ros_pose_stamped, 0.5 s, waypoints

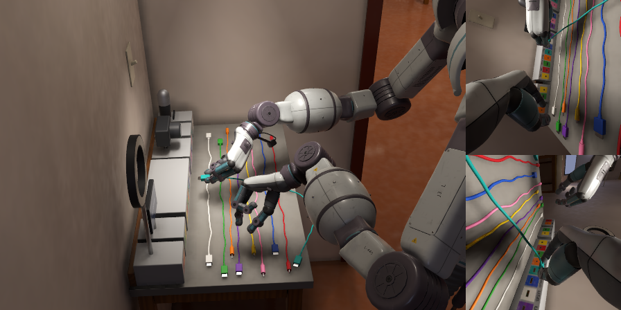R 709 -19 78, 79 19 -58, -19 98 7, 3, tips 19 41 153, 24 73 155, 9 56 79. L 555 203 103, 32 55 -77, -90 44 -7, 8, tips 21 -38 153, 23 -78 155, 9 -54 93. Base. Camera 327 1274 1084, 19 -80 -57, -98 -21 -4
right_pose: {position: {x: 0.7092, y: -0.0185, z: 0.0779}, orientation: {x: -0.069, y: 0.885, z: 0.074, w: 0.454}}
right_gripper: {position: 0.0033}
right_thumb: {thumb_x: 0.0185, thumb_y: 0.0408, thumb_z: 0.1529}
right_index: {index_x: 0.0240, index_y: 0.0731, index_z: 0.1547}
right_middle: {middle_x: 0.0085, middle_y: 0.0560, middle_z: 0.0788}
left_pose: {position: {x: 0.5548, y: 0.2025, z: 0.1033}, orientation: {x: -0.509, y: 0.791, z: 0.153, w: 0.303}}
left_gripper: {position: 0.0077}
left_thumb: {thumb_x: 0.0213, thumb_y: -0.0380, thumb_z: 0.1531}
left_index: {index_x: 0.0234, index_y: -0.0778, index_z: 0.1547}
left_middle: {middle_x: 0.0086, middle_y: -0.0544, middle_z: 0.0932}
base: {forward: 0.0000, left: 0.0000, turn_left: 0.000}

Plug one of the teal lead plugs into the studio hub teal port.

right_pose: {position: {x: 0.7163, y: -0.0046, z: 0.0737}, orientation: {x: -0.079, y: 0.868, z: 0.116, w: 0.476}}
right_gripper: {position: 0.0000}
right_thumb: {thumb_x: 0.0204, thumb_y: 0.0479, thumb_z: 0.1510}
right_index: {index_x: 0.0250, index_y: 0.0673, index_z: 0.1528}
left_pose: {position: {x: 0.5549, y: 0.2025, z: 0.1027}, orientation: {x: -0.509, y: 0.791, z: 0.154, w: 0.303}}
left_gripper: {position: 0.0069}
left_thumb: {thumb_x: 0.0214, thumb_y: -0.0385, thumb_z: 0.1533}
left_index: {index_x: 0.0234, index_y: -0.0769, index_z: 0.1542}
left_middle: {middle_x: 0.0086, middle_y: -0.0544, middle_z: 0.0934}
base: {forward: 0.0000, left: -0.0001, turn_left: 0.000}
